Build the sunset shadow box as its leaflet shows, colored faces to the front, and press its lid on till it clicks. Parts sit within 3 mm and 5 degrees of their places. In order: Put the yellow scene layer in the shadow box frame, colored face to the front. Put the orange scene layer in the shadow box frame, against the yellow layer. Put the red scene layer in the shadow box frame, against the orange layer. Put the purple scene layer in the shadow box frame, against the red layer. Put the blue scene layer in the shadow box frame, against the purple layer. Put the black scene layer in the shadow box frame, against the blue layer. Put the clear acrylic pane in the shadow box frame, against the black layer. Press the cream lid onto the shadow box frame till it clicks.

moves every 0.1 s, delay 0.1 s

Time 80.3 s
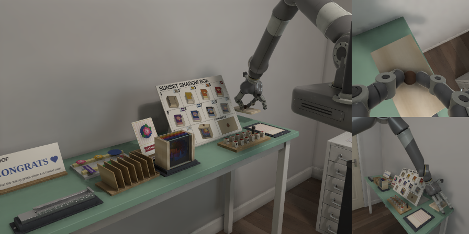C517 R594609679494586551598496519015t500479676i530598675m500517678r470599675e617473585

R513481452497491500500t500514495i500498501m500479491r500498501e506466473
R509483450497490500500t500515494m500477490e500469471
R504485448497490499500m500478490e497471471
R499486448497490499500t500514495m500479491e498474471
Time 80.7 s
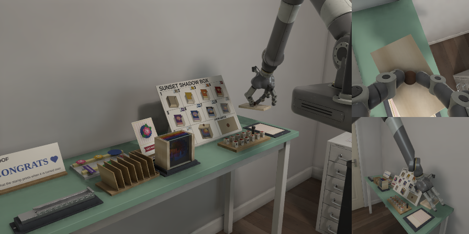C517 R600600659487587547594496533014t500480676i530595676m500517678r470595676e617457572

R494488449497489499500t500513495e499477471
R489489449497488499500e501479471
R484490450498488500500e501481472
R480491451499487500500e500483473
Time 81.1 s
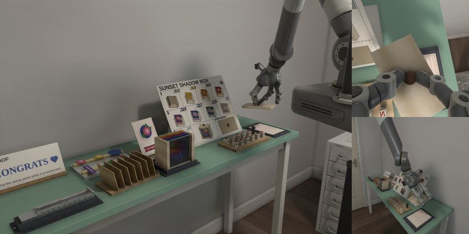C517 R597592634480589541587496550014t500480676i530595676m500517678r470595676e615444555

R476492453499487500500
R472493455499486500500m500480492
R469494457499485500500
R467495459499485500500
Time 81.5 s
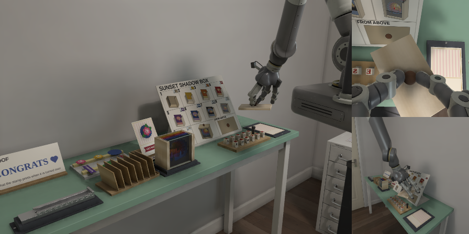C517 R588589616474589537576496564014t500480676i530595676m500517678r470595676e614439545

R465496461499484500500t500511496m500483493
R463497462500483501500t500509497i500499500m500485495r500499500
R462498464500483501500t500511496m500483493
R461498466499483501500t500512495m500481492
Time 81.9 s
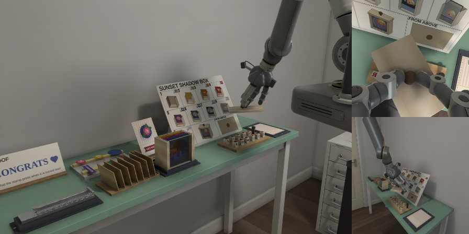C517 R572587598466589530559496581014t500480676i530594676m500517678r470594676e613436537

R459498468499483502500t500510496m500483493
R459499469500484502500t500512496m500482493
R458500470500484502500t500510496m500484493
R456500471500484502500t500509497m500485495
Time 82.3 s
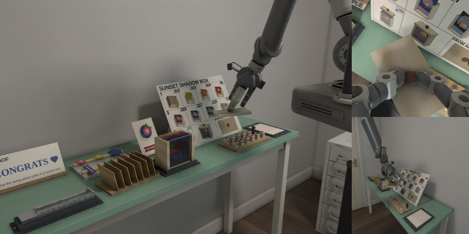C517 R554586583458589520537497593014t500480676i530594676m500517678r470594676e609436534

R456501473500485502500t500508497m500487495
R456502474500486503500t500507498m500489496e486507506
R456502474500486503500t500508497m500487495
R455502475500487502500t500509496i500501500m500485494
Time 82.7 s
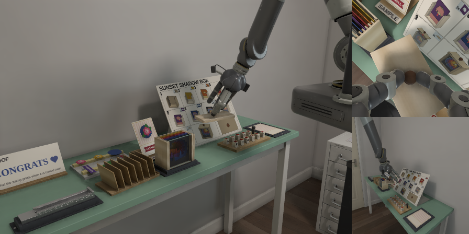C517 R532587568452587508511497599015t500479676i530594676m500518678r470594676e601439535

R454503475500488502500t500510496m500484493r500501500
R455504476500489503500t500509497m500486495
R460504478500491503500t500511496m500483493
R466504481501493502500t500513495m500480492
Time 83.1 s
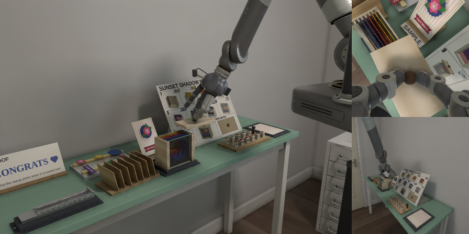C517 R514588558449586500495497600014t500479676i530595676m500517678r470595676e594443537

R475504485501495501500m500479491
R484503489500497501500
R493501495t500511496m500483493r500499500
R498500499t500507497i500499500m500489496
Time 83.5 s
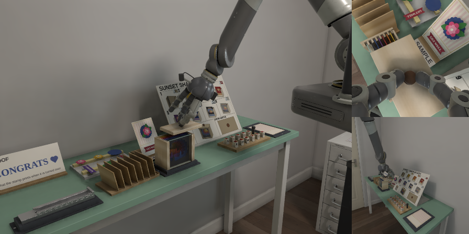C517 R502590551447585497487496599014t500479676i530595676m500517678r470595676e587447537

Rt500506498m500492497
hold
R500500499m500491497
R497499493500499501500m500490497
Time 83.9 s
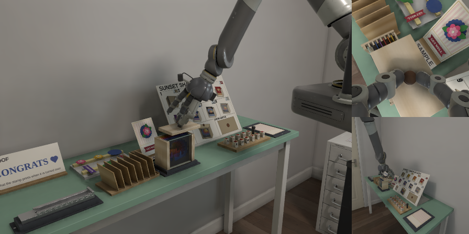C517 R502590551447585497487496599015t500479676i530594676m500518678r470594676e587447537

R493500486500498501500i500501500
R491502483m500490496r500501500
R491503483
R493504488
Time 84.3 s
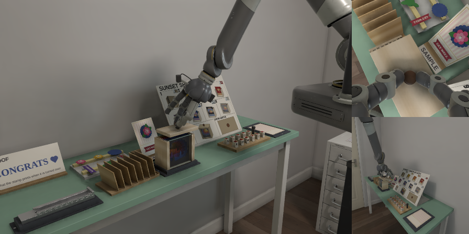C517 R499591545446584495485496599015t500479676i530595676m500518678r470594676e585448534

R496505493
R498505497
R499505499
R500504500
